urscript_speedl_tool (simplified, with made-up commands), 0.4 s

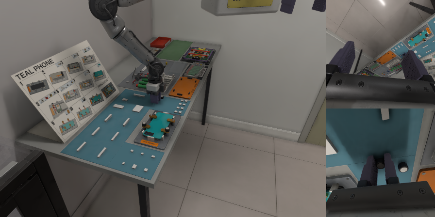R -37 596 958, 0 100 0, 35 0 94, 18. L 383 122 674, 0 100 0, -97 0 -24, 94. Base. Camera 1413, 0 56 83, 100 0 0

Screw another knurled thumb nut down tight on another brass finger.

right: speedl(in_tool([-0.003, -0.001, -0.029, 0.00, 0.00, -0.02]), a=5)
right: rq_move(223)
left: speedl(in_tool([0.000, 0.000, 0.000, 0.00, 0.00, 0.00]), a=5)
left: rq_move(0)
set_base([0.000, 0.000, 0.000])
